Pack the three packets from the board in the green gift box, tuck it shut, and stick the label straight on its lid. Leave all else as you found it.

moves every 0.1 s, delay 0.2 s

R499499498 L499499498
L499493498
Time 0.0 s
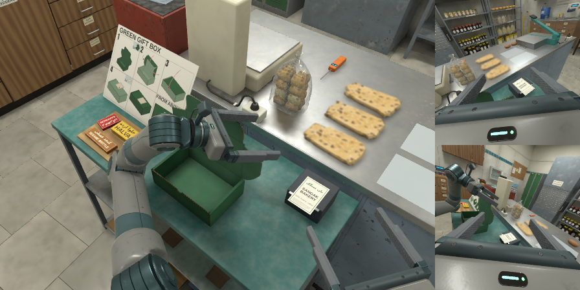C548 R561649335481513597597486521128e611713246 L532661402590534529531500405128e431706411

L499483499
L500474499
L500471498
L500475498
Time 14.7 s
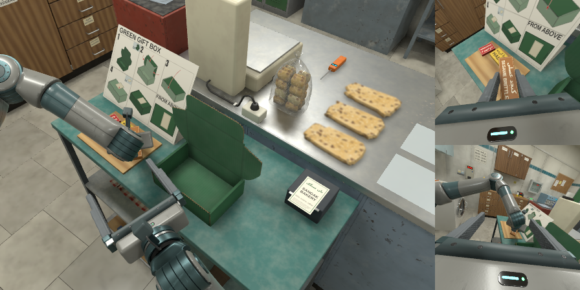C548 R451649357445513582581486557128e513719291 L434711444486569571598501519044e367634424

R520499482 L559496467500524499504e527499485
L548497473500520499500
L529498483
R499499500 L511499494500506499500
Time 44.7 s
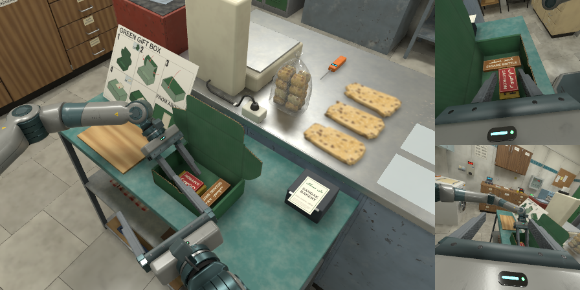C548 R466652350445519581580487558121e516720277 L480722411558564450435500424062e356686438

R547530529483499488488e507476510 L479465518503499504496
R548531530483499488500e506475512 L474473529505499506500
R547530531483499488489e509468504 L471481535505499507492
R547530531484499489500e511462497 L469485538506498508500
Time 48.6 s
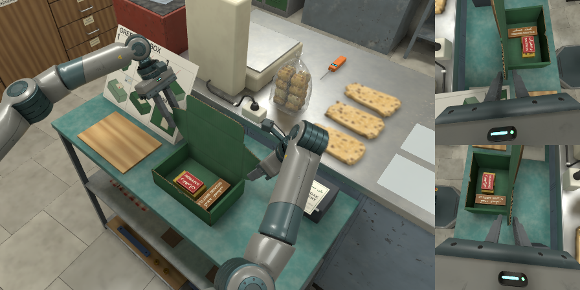C548 R527701402466588533570500571025e512673310 L467701454538588472441500419024e368658432

R499499499500500500476 L499498498500500500476
R498499499
L499499498
hold
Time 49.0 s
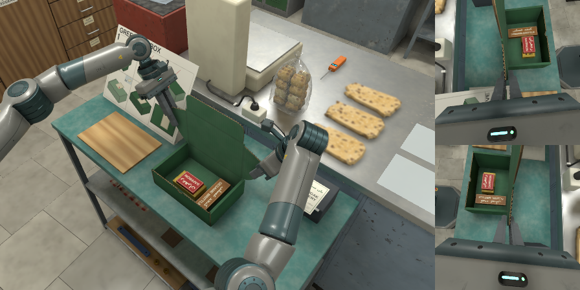C548 R527701402466588533570501571002e512673310 L468701454537588472441500419003e369658432

hold
hold
R496499497500505500500 L498499496500495500500
R494499496500511500500 L496499494500490500500
R492499494500517500500 L495499492500484500500
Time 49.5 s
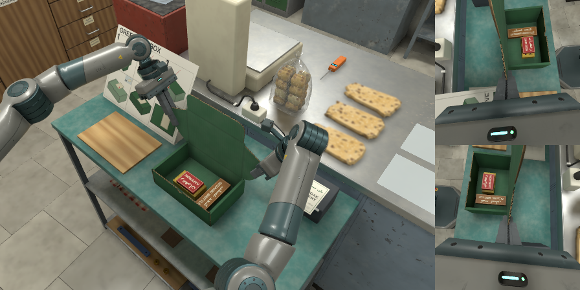C548 R527701402466588533570501571002e512673310 L468701454537588472441500419002e369658432

R491499494500520500500 L495499491500480500500
R491499494500522500500 L495499490500478500500
R490499495500523500500 L496499489500477500500
R490499495500523500500 L496499489499477500500
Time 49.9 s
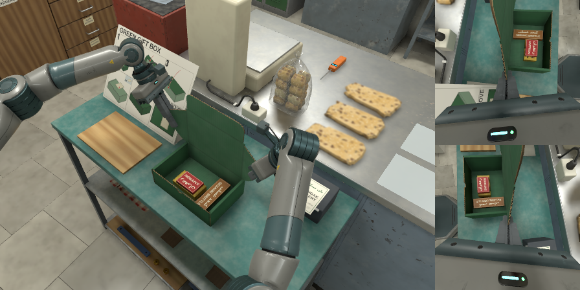C548 R526701400474588539583500556002e516677303 L466701452542588480457500410002e360658435

R490499496500523500500 L497499489499477500500
R490499497500523500500 L498499489499478500500
R490499498500523500500 L499499490499478500500
R490499498500523500500 L500499490499477500500
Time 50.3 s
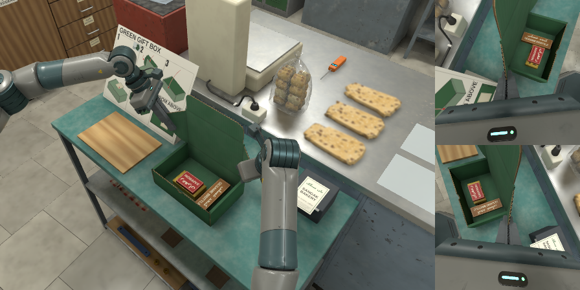C548 R523701399485588545595500531002e520681295 L465701448546588493484500401002e351655437

R490499498500522501500 L500499490499477500500
R489499499500522501500 L500499490499477500500e504482494
R489499500500522500500 L501499490500477500500e507482493
R489499500500523500500 L501499490500477500500
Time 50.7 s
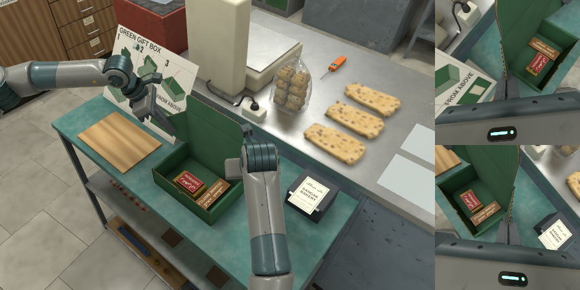C548 R520701398498588548600500504002e521682292 L465701445547588505511500401002e349650436

R489499500501523500500 L502499490501477499500
R489500501502522499500 L502500490501478498500
R489500501503522498500 L502500489502478497500
R489501501504522498500 L502500490503478496500
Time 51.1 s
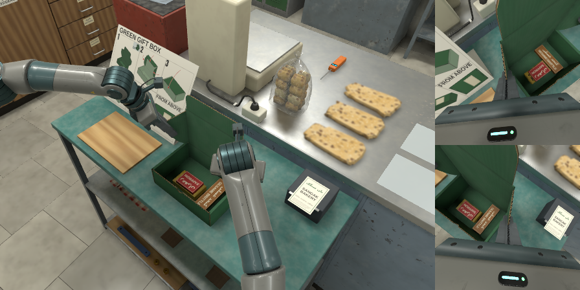C548 R516701399512588547597500477002e520682293 L466701442544588519538501407002e350644434

R489501501504522498500 L503501490503478496500
R490501502504522498500 L504501490503478496500
R490501502505522498500 L504501491503478495500e522489489
R490503501507520497500 L502503490505480493500
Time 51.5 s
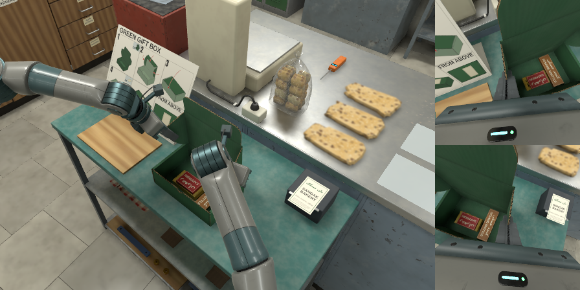C548 R513702399526585546588499452002e519682296 L467702439541585533561501420002e354639431

R490505499511518494500 L500505490508483491500
R491507496514512491500 L497507491512489488500
R492510494516506488500 L495509492514494486500
R493511493517501487500 L494511493516498486500
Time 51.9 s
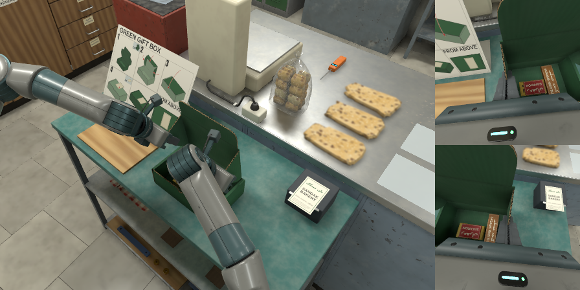C548 R510703400541578546574501433002e518684300 L468703436540578548577500437002e360635427

R494512492517500486500 L494512493516499486500e505514504
R495511493515500487500 L495511493515499488500e510515503
R495510494513500489500 L496510494512500490500e510515503
L497506496508500493500
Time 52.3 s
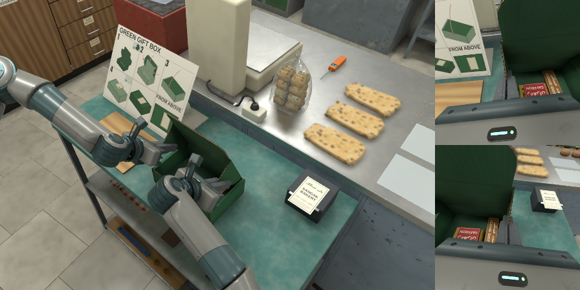C548 R507707398554560559573502431002e519692294 L466707433550560562579498438002e360638428

L498502498504500497528
hold
R499499500500500500500
hold
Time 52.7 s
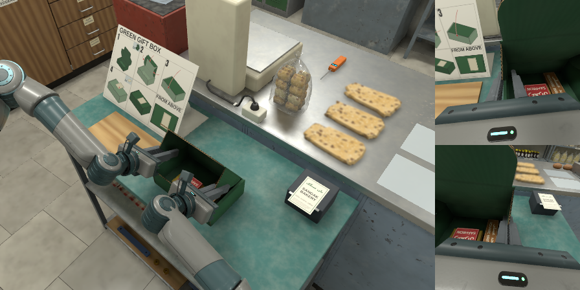C548 R507709397558550564573503432002e519697291 L465709432555550567579497438030e363642429

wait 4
L499499500
hold
hold
L493495493500505500500
L487490485500511500500
L480485477500517499500e458492509
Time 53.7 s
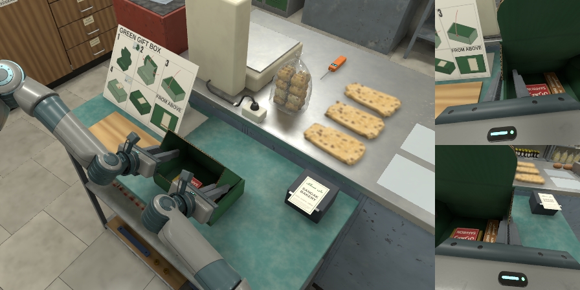C548 R507709397558550564573503432002e519697291 L465709432554550567579497438030e363642429

L477480473500521500500e447490509
L475470480499522501500e435483505
L475459490498522503505e426477500
L475448501497521504500e421471492
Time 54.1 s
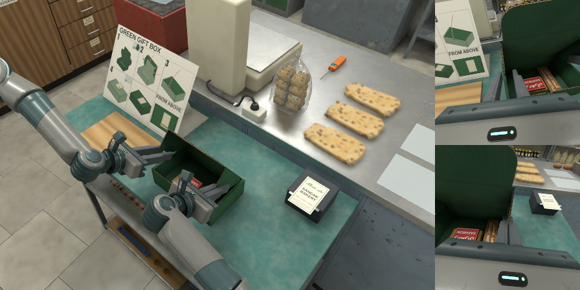C548 R507709397558550564573503432002e519697291 L460705426565550558568497426030e351639432

L476442507496520505510e424469485
L477440511496519505500e432470480
L479441511496518504507e444473478
L488446509497518504500e462480483
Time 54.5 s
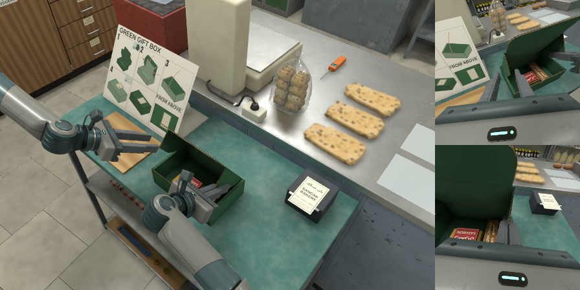C548 R507709397558550564573503432002e519698291 L452690425574554539548498412042e326630430

L498451506497519504500e481496495
L513461502497521504507e504510507
R500500499 L528471497497523504500
L541480492497524504504
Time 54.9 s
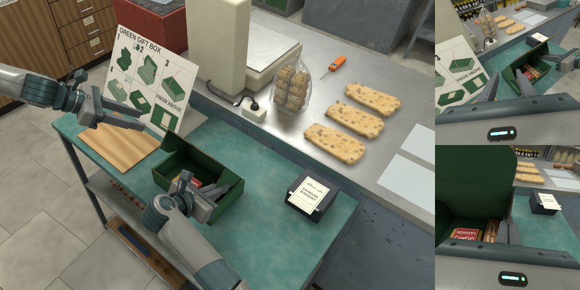C548 R507709397558551564573503432002e519698291 L447672429578560521528496404049e310623425

L550486488497524503500
L555490486497524503504
L556492486497524503500
L556492486497524503504
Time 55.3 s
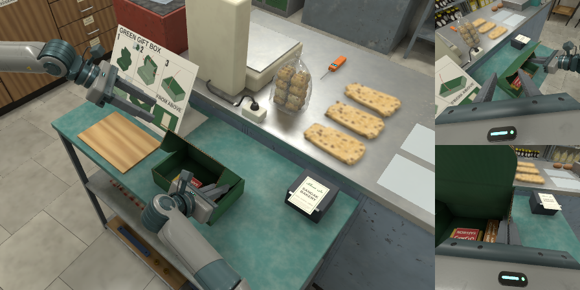C548 R507709397558550564573503432002e519698291 L458663428577564497502493400060e322629429

L556492487497524502500
L551498487497524502504
L543507489497523502500
L529519491498520502503
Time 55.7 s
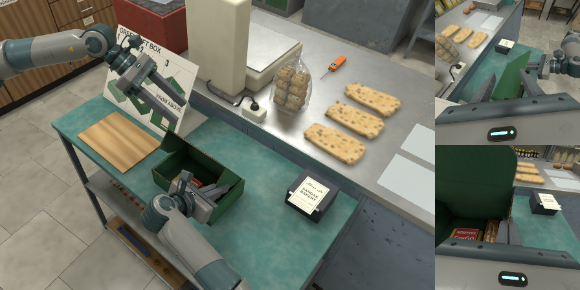C548 R507709397558550564573503432002e519698291 L478661423569567474474489404068e348636431

L514528494498516501500
L502528494499511501500
L495521493
L491513489
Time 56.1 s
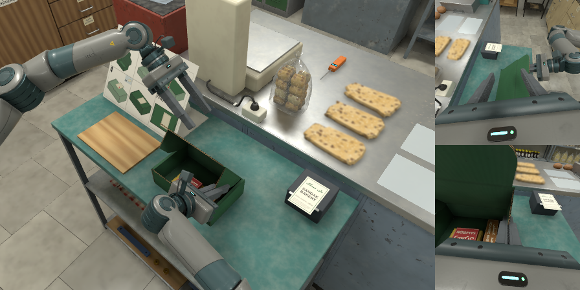C548 R507709397558550564573502432002e519698291 L489666420558568455451485414075e371644426

L489511487
L487513486500500500497e484505509
L488516487e485505508
L489519488
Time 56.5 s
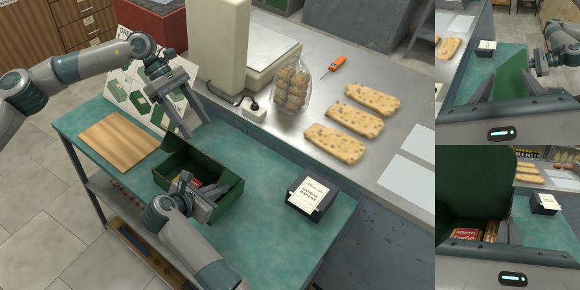C548 R507709397558550564573503432002e519698291 L488672417556568452447484417075e370648429

L491522490
L492524492
L495525494
L497526496501501500493
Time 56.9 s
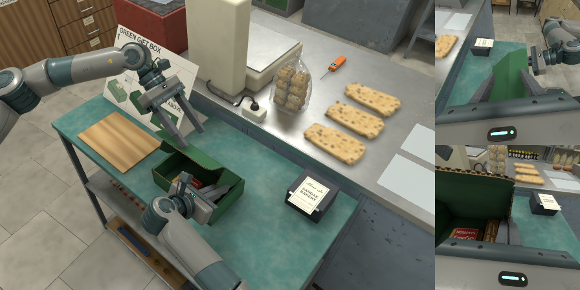C548 R507709397558549565573503432002e519698290 L484678413556567452448484416072e364649432

L500527500
L502525504501501500491
L505522506
L504516505501500501500
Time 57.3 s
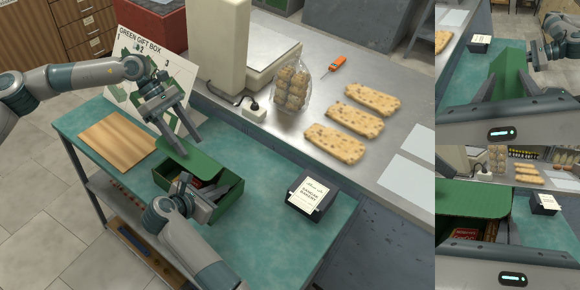C548 R507709397558549565573503432002e519698290 L483685412556567451447484417065e362653433

L503510503
hold
hold
L500502501501500500496
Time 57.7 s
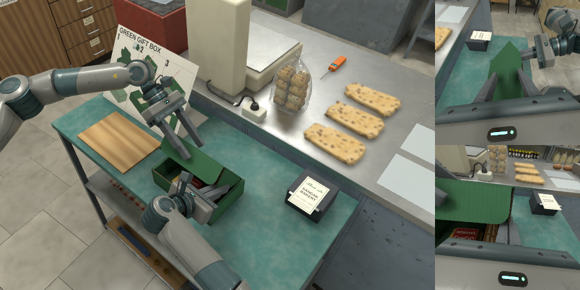C548 R507709397558550564573503432002e519698290 L485690413556567451447483417058e363657434

hold
R499499499500500500528 L500502500
hold
hold
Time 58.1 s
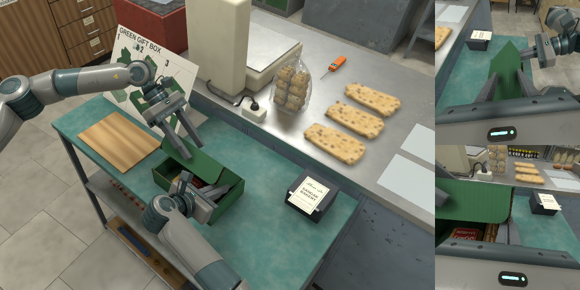C548 R507709397558550564573503432002e519698291 L485691413556567451447484417055e364657434

hold
R500499500
hold
hold
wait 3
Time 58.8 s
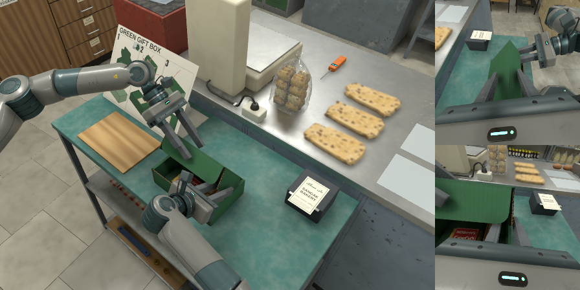C548 R507709397558550564573503432030e519698291 L485691413556567451447484417055e363657434

hold
hold
R500499500
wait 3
R493495493500495500500
R487491485500489500500
R481486477500483500500
R478483473500480499500
R484482473497479496500
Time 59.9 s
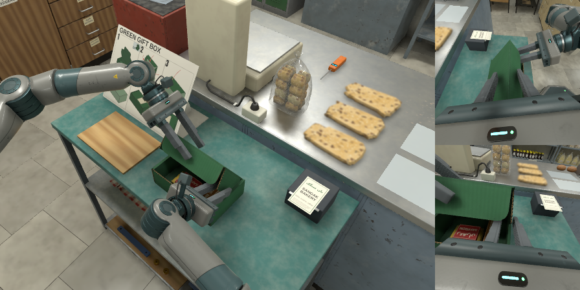C548 R504707394554550568578502437030e520697288 L485691413556567451447484417055e363657434

R493483476494480492500 L499502500501500500500
R503484481491483488500 L497505497504500497500
R510486484490485485504 L495508494508500494500
R514487486490486484500 L492513492512500491500
